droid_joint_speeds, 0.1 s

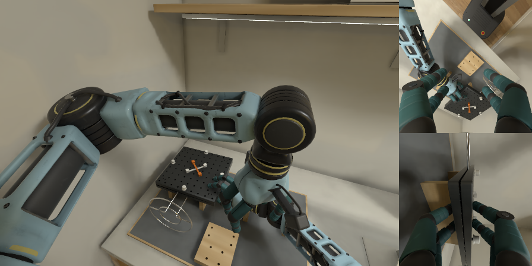R joints 50 5 -68 48 -35 37 76, 573 146 950, 22 96 -16, 4 16 99, 18, tips 19 -17 130, 19 18 131, -19 18 131, -19 -17 131. L joints 103 21 -83 107 102 -100 35, 381 18 1144, 5 4 -100, -61 79 0, 63, tips 18 40 131, 19 -40 131, -19 -40 131, -19 40 131. Torso joints 768. Base. Head 21 34. Camera 138 33 1486, 77 30 -57, 36 -93 0

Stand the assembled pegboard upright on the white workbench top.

[0.14, 0.17, -0.12, 0.35, -0.04, -0.17, 0.30, 0.97, 0.000, 0.000, 0.000, 0.000, 0.000, 0.000, 0.000, 0.000, 0.000, 0.000, 0.000, 0.000, 0.00, 0.00, 0.00, 0.00, 0.00, 0.00, 0.00, 0.43, 0.000, 0.000, 0.000, 0.000, 0.000, 0.000, 0.000, 0.000, 0.000, 0.000, 0.000, 0.000, 0.000, 0.000, 0.000, 0.00, 0.00, 0.00]
